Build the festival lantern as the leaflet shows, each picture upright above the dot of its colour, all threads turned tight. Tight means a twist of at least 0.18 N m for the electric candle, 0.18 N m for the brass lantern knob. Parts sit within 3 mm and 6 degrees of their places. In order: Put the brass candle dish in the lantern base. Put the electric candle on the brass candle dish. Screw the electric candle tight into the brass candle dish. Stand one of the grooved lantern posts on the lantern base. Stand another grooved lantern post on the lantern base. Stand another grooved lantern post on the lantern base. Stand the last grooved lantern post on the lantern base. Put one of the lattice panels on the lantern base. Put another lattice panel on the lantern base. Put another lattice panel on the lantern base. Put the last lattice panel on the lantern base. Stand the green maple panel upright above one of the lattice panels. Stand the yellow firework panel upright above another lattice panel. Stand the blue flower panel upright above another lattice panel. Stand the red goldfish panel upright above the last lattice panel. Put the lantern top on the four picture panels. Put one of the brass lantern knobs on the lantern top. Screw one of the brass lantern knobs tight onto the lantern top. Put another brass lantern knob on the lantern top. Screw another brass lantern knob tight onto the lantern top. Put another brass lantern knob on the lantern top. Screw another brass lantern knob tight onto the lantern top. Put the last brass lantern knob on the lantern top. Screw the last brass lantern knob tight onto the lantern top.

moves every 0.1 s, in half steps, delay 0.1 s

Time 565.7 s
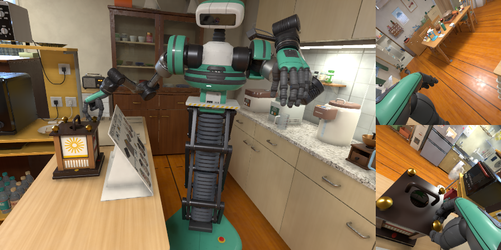C519 R394578482498600500401498487021t515528624i524564625m506565625r490543556l478542550e440557564 L564528394500600499511501599096t515512623i521394624m504394625r487393622l472396602e621530461

R503500501500394500500t500498500i500502500m500502500
R501498502499384498500t500494500i500506500m500505500r500499501l500499501
R501496502499382498500i500506500m500506500r500498504l501497503
R498496501497382499500m500504500l500499504
R497498499497382499500i500503500r500499507l500499503e463474488
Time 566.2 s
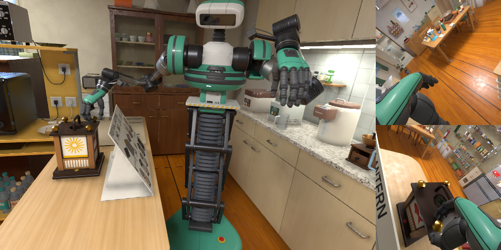C519 R396579481499600501449501414032t515523624i524569625m506571625r490542557l478541552e441547578 L564527394500600499511501599096t515512623i521394624m504394625r487393622l472396602e621530461

R499500498497382499500l500499505e456492460
R501498497498382497500r500500504l501499504
R500498500499380498500r500500502l501500504
R500498500499380498500r500500502
R498498501499382498500e427442426
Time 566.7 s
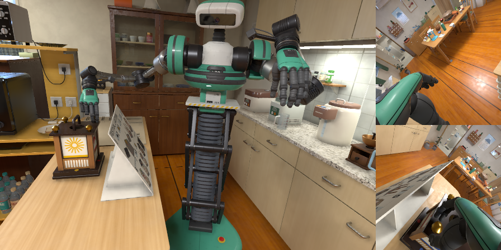C519 R395579482498600500557501418036t515521624i524572625m506572625r490541565l479539559e425539566 L564528394500600499511501599096t515512623i521394624m504394625r487393622l472396602e621530461

R498496501499382498500
R499496503502382499500e439422420
R498496501502386499500
R498498501502404499500
R498498501500426500500
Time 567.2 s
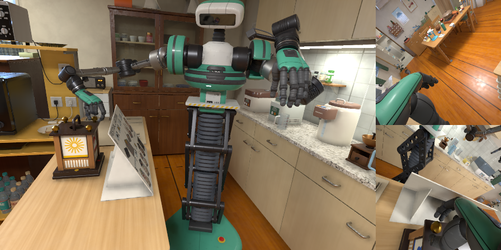C519 R395579482499600500600501497036t515521624i524572625m506572625r490541566l479539559e412525550 L564527394500600499511501599096t515512623i521394624m504394625r487393622l472396602e621530461

R501498502500452500500
R501498502500474500500t500503500i500498500m500498500
Rt500505500i500493500m500495500
Rt500505500i500491500
Rt500505500i500496500m500495500
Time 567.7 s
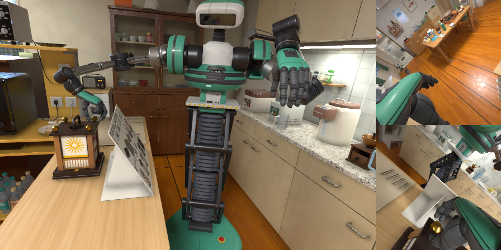C519 R395579482500600500594500535031t515524624i524570625m506570625r490541566l479539559e409517542 L564528394500600499511501599096t515512623i521394624m504394625r487393622l472396602e621530461

Rt500499500i500496500m500495500
Rt500501499i500501500m500501500
Rt500506499i500498500m500500499r500500499l500500499
Rt501512498i499496499m500497499r500500497l500500497
Rt501513498i499494499m500495499
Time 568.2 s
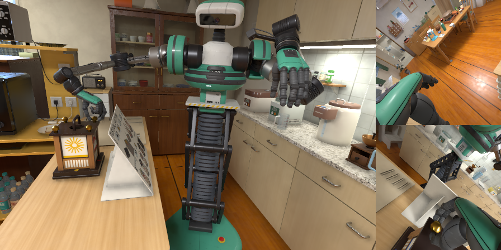C519 R395579482499600500594500535024t515526624i524564625m506566625r490541566l479539559e409517542 L564528394500600499511501599096t515512623i521394624m504394625r487393622l472396602e621530461

Rt501512497m500496499r500500497
Ri499494499m500496499r500500497l501501498
R501500502500512500500l501501498
R501500502500530500500r500500497l501501498
R502500499500562500500r500500497l500500498e516538542
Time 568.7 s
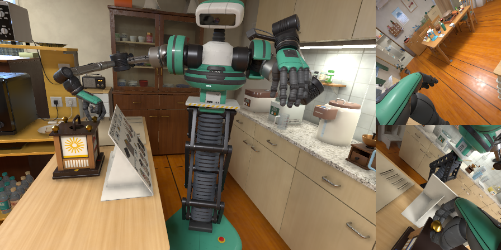C519 R395579482500600500595500530019t514528624i523563625m506563625r490541561l479540555e410520544 L564528394500600499511501599096t515512623i521394624m504394625r487393622l472396602e621530461

R502500499501590502500
R501500502500606500500t502512497r500501497l500500498
R501500502500610500500
R502500499500608500500e555556579
R502500499500608500500r499501499l500501499
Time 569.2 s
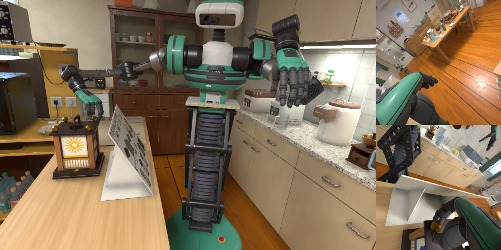C519 R395579482499600500587501450019t514528624i523562625m506563625r490541557l479540552e420535561 L564528394500600499511501599096t515512623i521394624m504394625r487393622l472396602e621530461

R502500499500608500500
R502500499499608503500
R502500499499608503500
R502500499500608500500
R502502499500608500500e560544522
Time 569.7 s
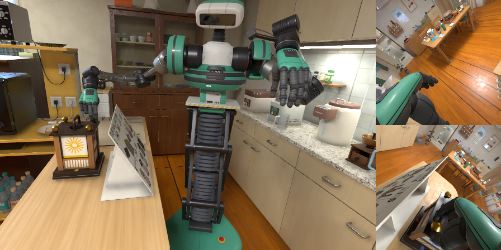C519 R395579482499600500518500402019t514528624i523562625m506563625r490542556l478541551e433542574 L564528394500600499511501599096t515512623i521394624m504394625r487393622l472396602e621530461

R502502496501608502500
R502502496501608502500e542550487
R501502497501608502500
R501502497501608502500t504511498r500501499
R501502497501608502500e487532441
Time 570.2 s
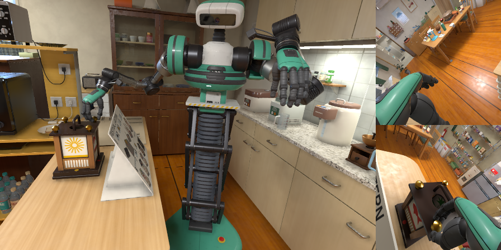C519 R395578482500600499430499428019t514529624i523563626m506563625r490542556l478541551e444553575 L564527394500600499511501599096t515512623i521394624m504394625r487393622l472396602e621530461

R501502497503610501500e468522430
R499500498503602501500
R499500498503566501500
R502500499503526501500t504509497m500497499
Rt504508498i500495498
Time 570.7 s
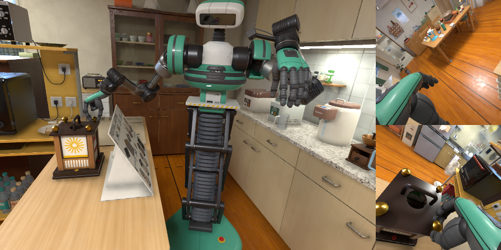C519 R394578482499600498400499505019t514529625i523563626m506563625r490543556l478541551e440560559 L564528394500600499511501599096t515512623i521394624m504394625r487393622l472396602e621530461

Rm500498499
Rt502506499i499496499
R501500497502490499500t500502500i499499500m500499500
R501500497501480502500t499500500i499500500m500501500
R502500499501460502500t500499500i500501500
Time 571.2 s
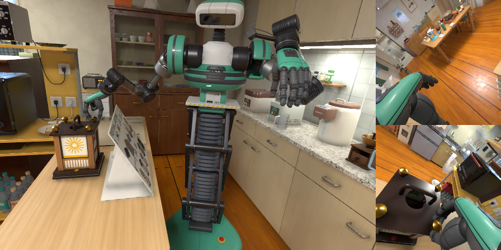C519 R394578482499600500400499505020t515528624i524563626m506564625r490543556l478541551e440560559 L564527394500600499511501599096t515512623i521394624m504394625r487393622l472396602e621530461

R502502499500438500500t500498500i500502500m500502500e511478555
R500502500499412498500t500497500i500503500m500502500
R501500502499392498500t500495500i500507500m500506500r500499501l500499501
R501498502500382500500t500495500i500507500m500506500r500499502l500499504
R501498502498380501500r500498506l500499503
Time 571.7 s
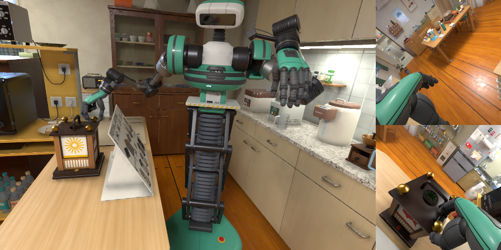C519 R395579481499600501422500437030t515524625i524569626m506569625r490542557l478541552e443551575 L564528394500600499511501599096t515512623i521394624m504394625r487393622l472396602e621530461

R498498501497380499500r500499504l501499506
R498498501496378498500
R498498501498378497500r500498503l501499504
R500498500499378498500r500498503l500500502
R499496498499378498500r500499503l500500501
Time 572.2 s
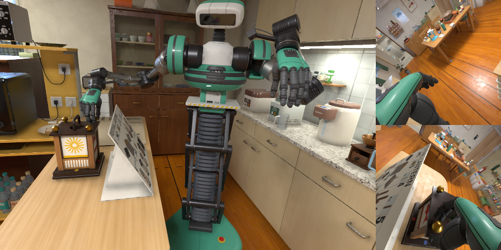C519 R396579482499600501507501400036t515521625i523572626m506572625r490540562l479539558e434542576 L564527394500600499511501599096t515512623i521394624m504394625r487393622l472396602e621530461

R500498500499378498500
R498498501499378498500r500501501
R499498503499382498500r500501501e436442418
R499496503502400499500r500501501
R499496503502424499500
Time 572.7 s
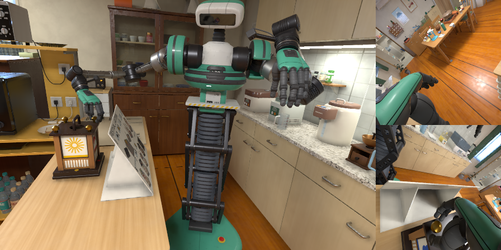C519 R395579482499600499590501457036t515521625i523572626m506572625r490540565l478539559e418532558 L564528394500600499511501599096t515512623i521394624m504394625r487393622l472396602e621530461

R498498501502454499500
R498498501502476499500t500504500i500496500m500498500
R501498502500490500500t500506500i500494500m500492500
R501500502i500494500m500496501
Rt500505500i500494500m500495500
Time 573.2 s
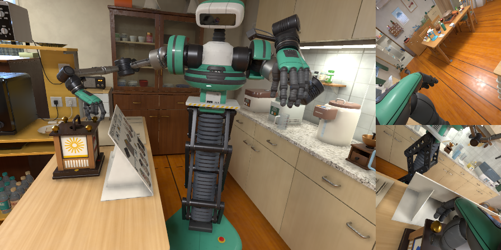C519 R395579482500600500600500496030t515524625i524569626m506570625r490540566l478539559e413525550 L564528394500600499511501599096t515512623i521394624m504394625r487393622l472396602e621530461

Rt500502500i500499500m500500499
R500498500t501506498i500498499m500498499r500500499l500500499
Rt501510497i500497498m500497498r500500497l501500497
Rt501511497i499496499m500496499
Rt501511497i499496499m500496499r500500497
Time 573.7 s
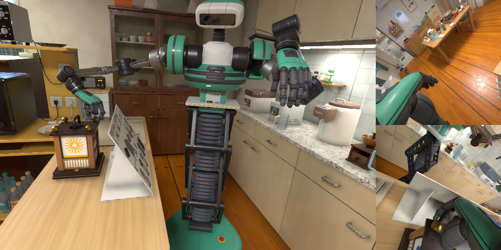C519 R395579482499600500600501496020t515529624i524564625m506565624r490540563l479539557e413525550 L564528394500600499511501599096t515512623i521394624m504394625r487393622l472396602e621530461

Rr500500497l501500498
R502498499500502500500l501500498
R502498499500514500500r500500497l500500498
R502498499500530500500l500500498
R503500501500562500500r500501497l500500498e526534545
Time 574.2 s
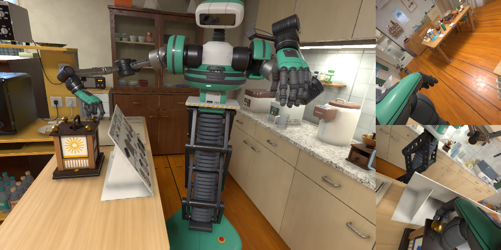C519 R395579482499600500599501489020t515529624i523563625m506564624r490540560l479539554e413526550 L564528394500600499511501599096t515512623i521394624m504394625r487393622l472396602e621530461

R502500499501590502500
R502498499501608502500l500501498
R502500499500610500500
R502500499498610501500r499501499e564542575
R501500497498610501500
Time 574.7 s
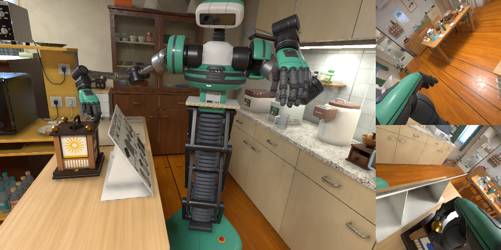C519 R395579482499600500560501420020t515529624i523563625m507564624r490541557l479540552e424537565 L564527394500600499511501599096t515512623i521394624m504394625r487393622l472396602e621530461

R502500499500610500500r500501499l500501499e569538553
R502500499500610500500e568546534
R501500497500610500500
R501500497501610502500t502510498m499496499r499502499e546538508
R501500497501610502500
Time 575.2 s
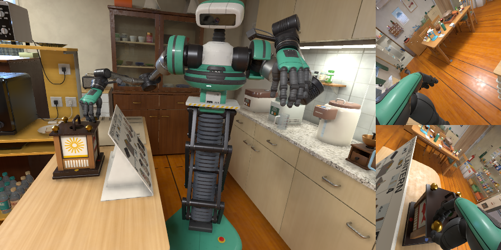C519 R395579482500600500467500405020t514529624i523563625m506565624r490542556l478541551e440547577 L564528394500600499511501599096t515512623i521394624m504394625r487393622l472396602e621530461

R501500497501610502500
R499502498501610502500
R499500498503610501500e479530440
R500500500503610501500
R498500501503602501500e464520418
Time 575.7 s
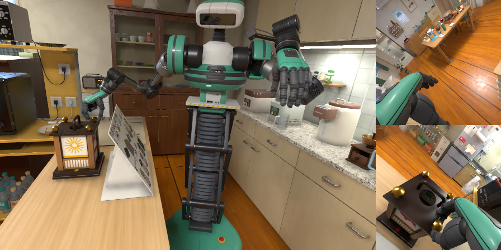C519 R395579481499600499404499473019t514530624i523564625m506565625r489543556l478541551e443557569 L564528394500600499511501599096t515512623i521394624m504394625r487393622l472396602e621530461

R500500500503568501500
hold
hold
hold
R500500500503490501500t502507498i500497499
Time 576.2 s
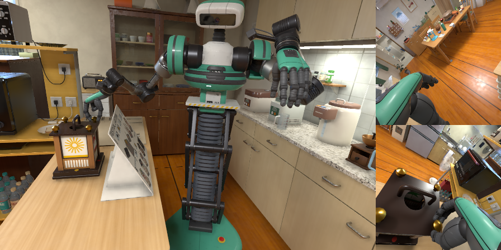C519 R394579482499600499401499513019t514530624i523564625m506565625r489543556l478541551e439560558 L564528394500600499511501599096t515512623i521394624m504394625r487393622l472396602e621530461

R500500500501480502500t501502500i500499500m500499500
R498500501500460500500t500499500i500501500m500501500
R498500501500442500500t499499500m500502500
R498500501500424500500t499498500i500502500m500502500
R499498503500412500500t499498500i500503500m500503500e517466568
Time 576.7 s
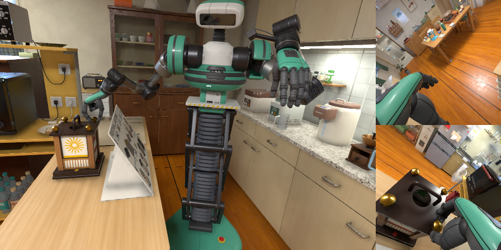C519 R395579481498600500402498480023t514528624i523565625m505566625r489543556l478541551e440558564 L564528394500600499511501599096t515512623i521394624m504394625r487393622l472396602e621530461

R498498504500406500500t500494500i500506500m500505500r500499501l500499501
R497498502497406499500r500499502
R498500501497406499500t501496500i500504500m501503500r500498506l500499504
R498498501497408499500r500499504l501499504
R500498500500418500500r500499506l501499506e481482501
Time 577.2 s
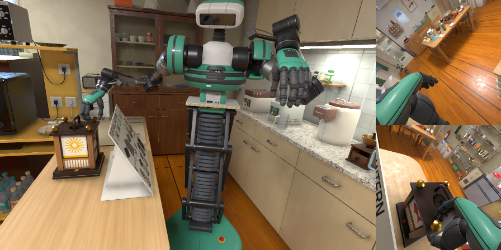C519 R395579482499600500448500415035t514522624i523571625m506572625r490541560l478540553e442548578 L564528394500600499511501599096t515512623i521394624m504394625r487393622l472396602e621530461

R499498498499432498500r500499505e486502486
R499500498499452498500l501500504
R500500500497474499500
R501500502500490500500r500500501
R501498502500496500500
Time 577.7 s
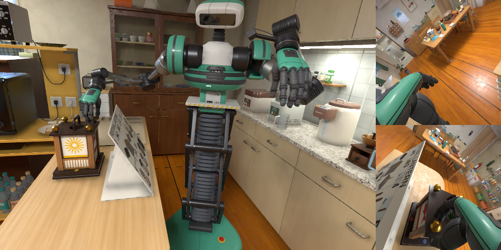C519 R394579482499600500490500400035t515522624i523572625m506572625r490540566l479539559e438546576 L564528394500600499511501599096t515512623i521394624m504394625r487393622l472396602e621530461

hold
hold
R500500500500498500500
R500498500500494500500t500503500i500499500m500498500
Rt500509500i500493500m500492500
Rt500512500i500490500m500489500
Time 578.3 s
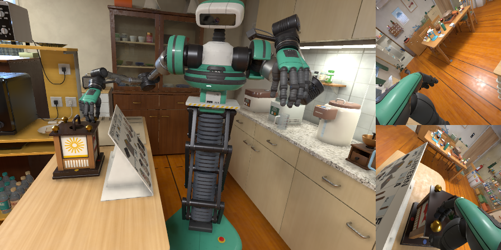C519 R395579482499600500493500400034t515522624i523572625m506572625r490540566l479539559e438546576 L564528394500600499511501599096t515512623i521394624m504394625r487393622l472396602e621530461

Rt500511500i500490500m500489500
Rt500499500i500496500m500495500
Rt501507497i500499499m500498498
Rt502520493i499494498m499493496r500500498l500500498
Rt504532487i498488495m499488493r500500497
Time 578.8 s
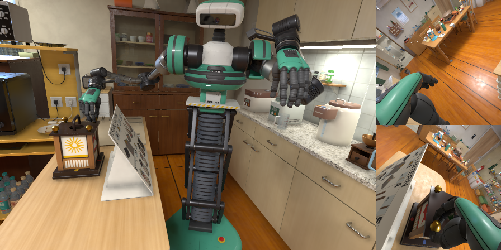C519 R395578482499600500494500400021t515528625i524564625m507563626r490540566l479539559e438546576 L564528394500600499511501599096t515512623i521394624m504394625r487393622l472396602e621530461

Rt504532487i498486495m499486494l501500497
Ri498485495m499485494r500500497
R501498497500502500500r500500497l501501498
R499498498500518500500l500500498
R499498498500534500500t504531487i497486495r500500497l500500498
